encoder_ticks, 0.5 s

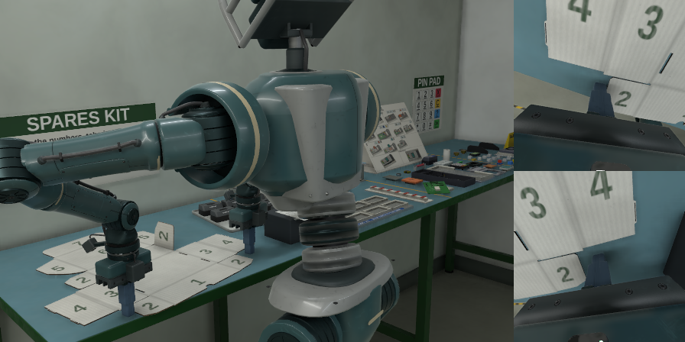R joints 66 55 -102 124 -121 73 -105, 316 -204 812, 1 -1 -100, 1 -100 1, 0. L joints 84 55 -123 126 62 -62 79, 307 219 812, 0 -1 -100, 1 -100 1, 0. Torso joints 425. Base. Camera -562 891 1346, 60 -77 -22, -79 -61 -2
2800,2674,889,3461,672,2883,854,0,3000,2675,648,3478,2758,1345,2948,0,425,0,0,2048

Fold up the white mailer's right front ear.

2803,2656,896,3479,676,2905,883,0,3014,2708,650,3491,2770,1338,2919,0,424,0,0,2048
